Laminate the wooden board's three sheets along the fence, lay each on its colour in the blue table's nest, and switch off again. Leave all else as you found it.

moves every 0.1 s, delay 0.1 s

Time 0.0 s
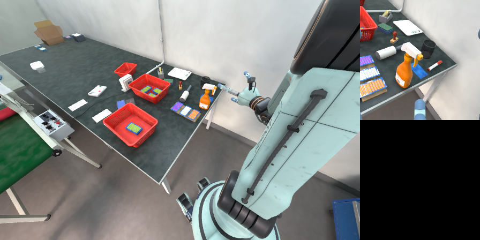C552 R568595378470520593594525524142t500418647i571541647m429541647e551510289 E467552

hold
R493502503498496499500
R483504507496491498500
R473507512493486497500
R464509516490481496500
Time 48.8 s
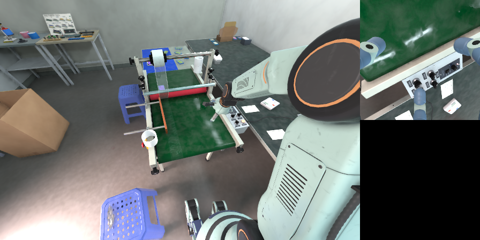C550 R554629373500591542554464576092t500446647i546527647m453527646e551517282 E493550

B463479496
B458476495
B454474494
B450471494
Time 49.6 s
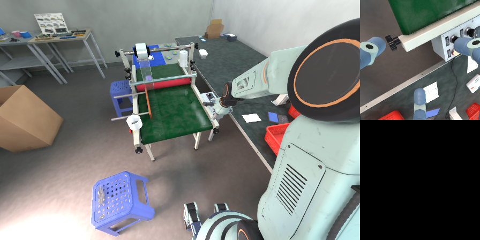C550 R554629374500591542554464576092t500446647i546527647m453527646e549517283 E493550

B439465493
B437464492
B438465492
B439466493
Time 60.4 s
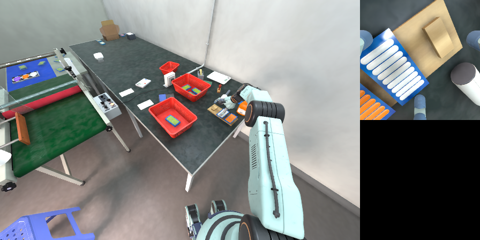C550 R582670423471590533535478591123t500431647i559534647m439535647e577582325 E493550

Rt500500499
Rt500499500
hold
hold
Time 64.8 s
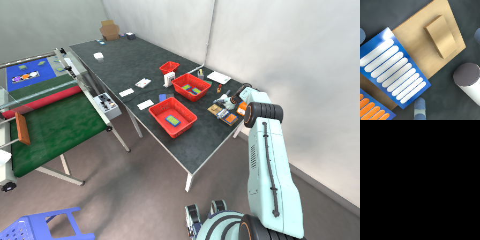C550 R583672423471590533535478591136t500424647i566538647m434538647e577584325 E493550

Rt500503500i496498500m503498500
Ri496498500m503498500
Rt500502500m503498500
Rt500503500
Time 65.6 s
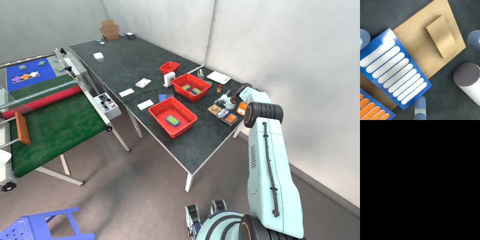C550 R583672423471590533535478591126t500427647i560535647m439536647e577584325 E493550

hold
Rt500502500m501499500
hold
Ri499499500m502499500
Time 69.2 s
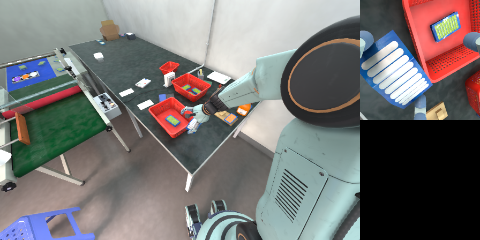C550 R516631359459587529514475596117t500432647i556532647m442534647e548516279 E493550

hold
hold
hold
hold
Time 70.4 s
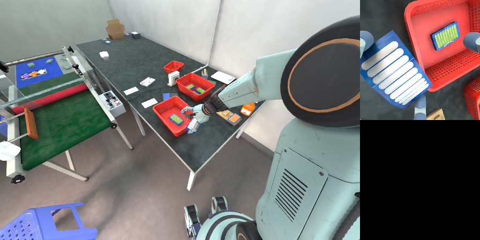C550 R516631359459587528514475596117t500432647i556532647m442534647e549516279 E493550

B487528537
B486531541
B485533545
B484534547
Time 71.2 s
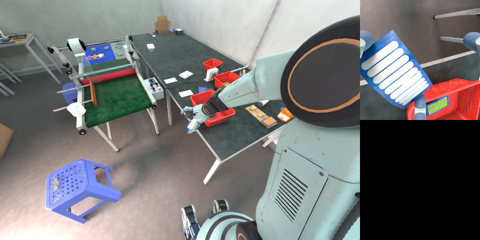C550 R516631359459587529514475596117t500432647i556532647m442534647e548516279 E493550

B488524533
B491520526
B494515520
R501500501 B496509513
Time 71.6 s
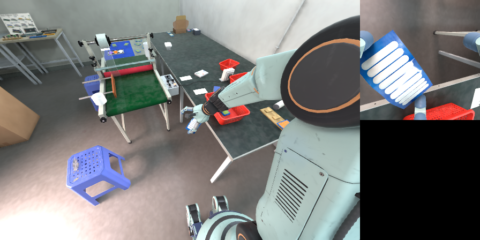C550 R516631359459587529514475596117t500432647i556532647m442534647e549516280 E493550

B499503504
R502500500500500501500 B504502500
B509504500
B515509500
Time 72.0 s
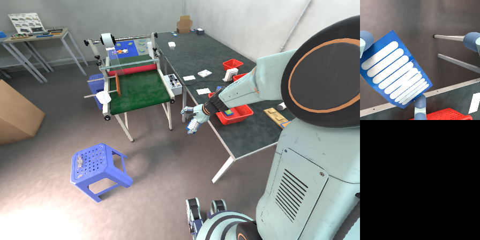C550 R516631359459586529514475596117t500432647i556532647m442534647e548516279 E493550

B521513500
B527516501
B533519501
B538522501
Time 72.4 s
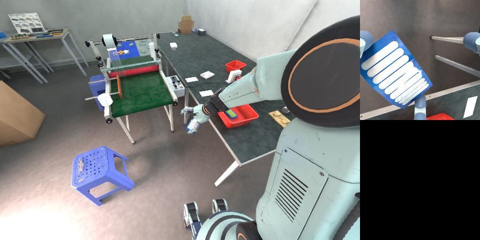C550 R516631359459586529514475596117t500432647i556532647m442534647e549516278 E493550

B542524501
B546527501
B550529501
B554531502
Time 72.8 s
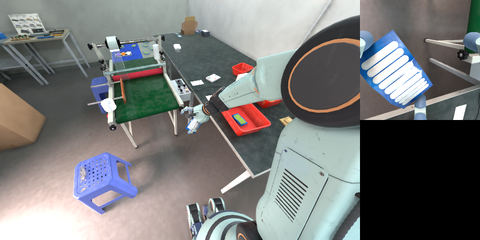C550 R516631359459586529514475596117t500432647i556532647m442534647e550516277 E493550

B557532502
B559534502
B561535501
B562536501
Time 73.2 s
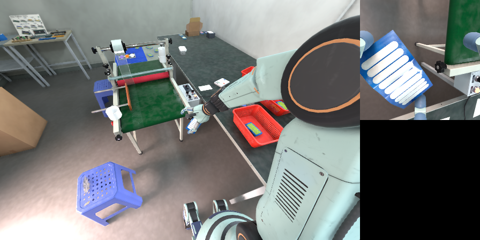C550 R516631359459586529514475596117t500432647i556532647m442534647e550516276 E493550

B562536502
B562536502
B560535501
B559534501
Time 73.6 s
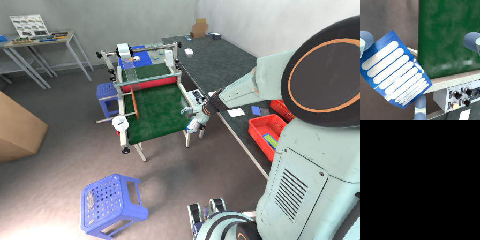C550 R516631359459587529514475596117t500432647i556532647m442534647e551516276 E493550

B558533502
B556532502
B551529501
B548528501
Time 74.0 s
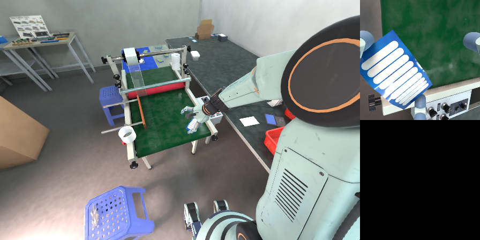C550 R516631358459587529514475596117t500432647i556532647m442534647e550516276 E493550

B543525501
B540523501
B535520501
B530517501
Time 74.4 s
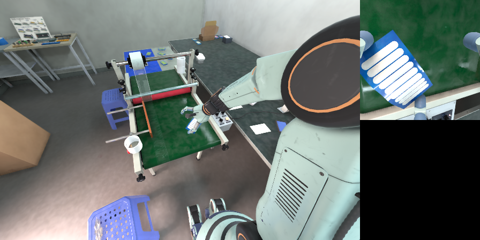C550 R516631359459587529514475596117t500432647i556532647m442534647e550516277 E493550

B524514501
B518510500
B513507500
hold
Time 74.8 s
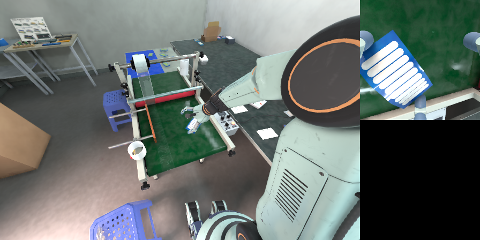C550 R516631359459587529514475596117t500432647i556532647m442534647e549516278 E493550

hold
hold
hold
hold
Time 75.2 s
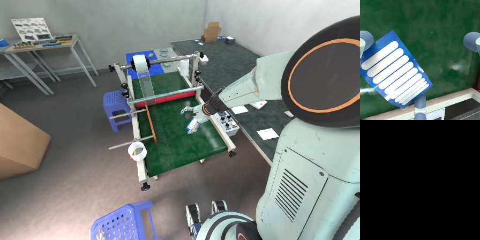C550 R516631359459586529514475596117t500432647i556532647m442534647e548516279 E493550

hold
hold
hold
hold
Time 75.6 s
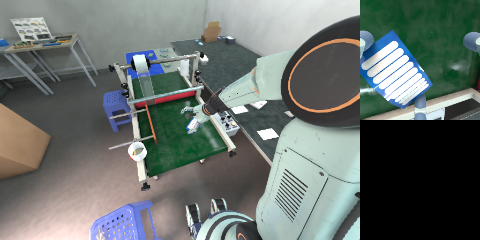C550 R516631359459586529514475596117t500432647i556532647m442534647e548516279 E493550

hold
hold
R498501500500499500500
R490505500500494501500
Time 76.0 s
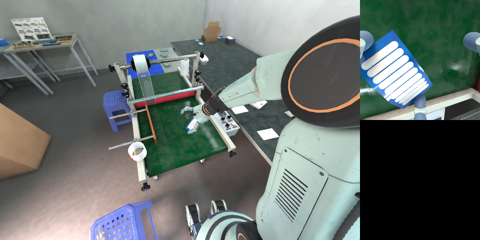C550 R516631359459586529514475596117t500432647i556532647m442534647e548516279 E493550

R480509500500488502500
R471513501500482502500
R464517501501478503500
R460519501501476504500
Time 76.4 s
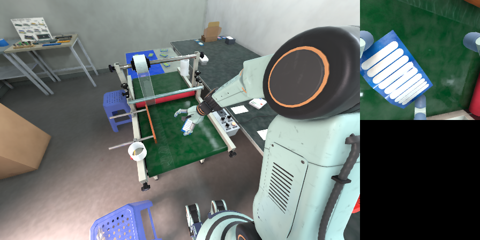C550 R505636359452585519494475597117t500432647i556532647m442534647e546519285 E493550

R459519501500476504500
R460518501500477503500
R460518501501476503500
R460519501501476504500
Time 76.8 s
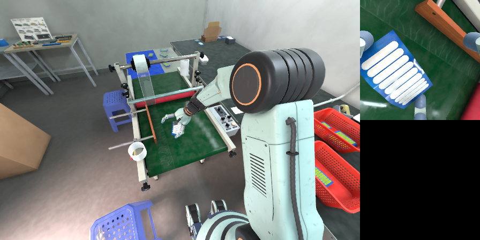C550 R487644358444583500461474588117t500432647i556532647m442534647e540530297 E493550

R460520502500477504500
R464522502500481503500
R468524502501486502500
R474525502501492502500
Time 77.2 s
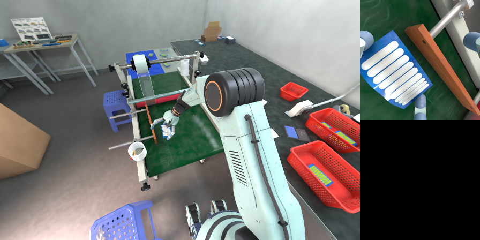C550 R470653358443580482436471571117t500432647i556532647m442534647e531544308 E493550

R480526503500497501500
R485524502
R488520501
R492515500
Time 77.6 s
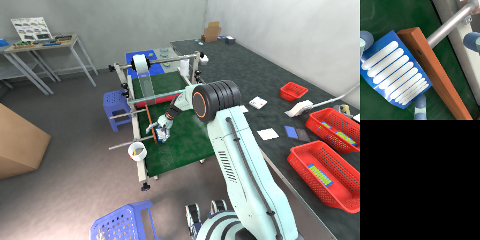C550 R462663359444580479432471568117t500432647i556532647m442534647e524555313 E493550

R495511499
R497506499
hold
hold
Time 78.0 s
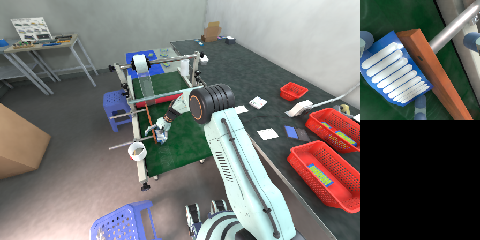C550 R460668359444580479433470568117t500432647i556532647m442534647e522559315 E493550

Rt500501500i499500500m501499500
hold
hold
hold
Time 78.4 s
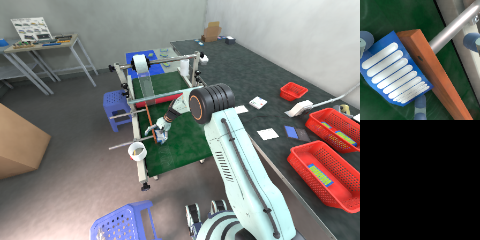C550 R460668359444580479433470568116t500432647i556532647m443534647e522558315 E493550

hold
R498501503
R495501507
R493501512t500498500i501501500m499501500
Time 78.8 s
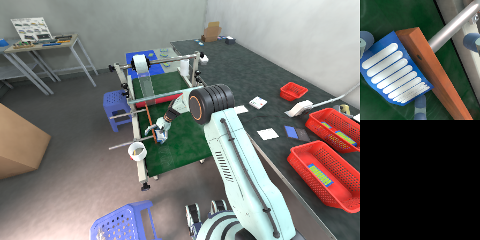C550 R459668360444580479433470568116t500432647i556532647m443534647e522559315 E493550

R492500515t500496500i504502500m496502500
R493500516t500493500i508505500m493504500
R493499517t500487500i514508500m485508499
R495495517
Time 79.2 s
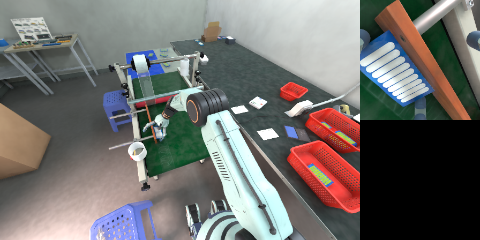C550 R456668365444580479433470568125t500428647i559534647m439536647e521564317 E493550

R496490518i507504500m494503500
R499484519t500499500
R503479518
R513478511501500499500
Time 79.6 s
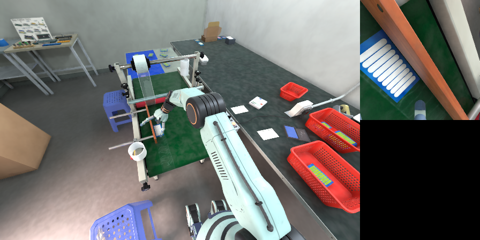C550 R455663374444580479433470568142t500417647i571541647m428542646e521569319 E493550

R523479502501500498500
R534477497502503496500
R544474497502507495500
R549476496503512494500
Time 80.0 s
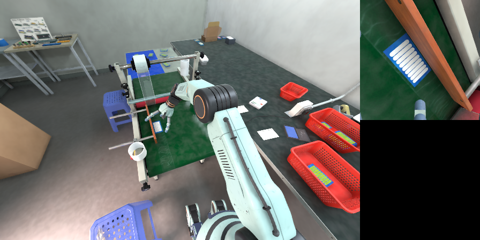C550 R467653376446583483434471569142t500418647i571541647m429541647e526560317 E493550

R550481497504517493500
R552483497504521493500
R552485497504522493500
R552486497505523492500
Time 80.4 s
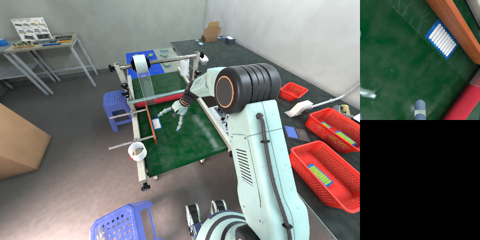C550 R489644375452588502453472583142t500418647i571541647m429541647e536541307 E493550

R552485497505523492500
R550486497504522492500
R552486497504523492500
R551486498505523492500
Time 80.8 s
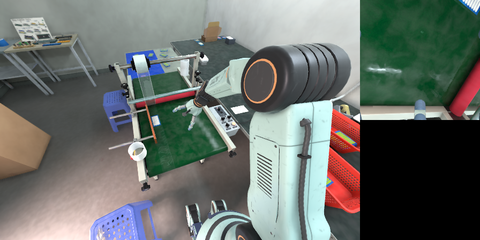C550 R513638374466591523480469593142t500418647i571541647m429541647e544527295 E493550

R552486498505524492500
R551486498504523492500
R549486498504522492500
R540489499503518494500
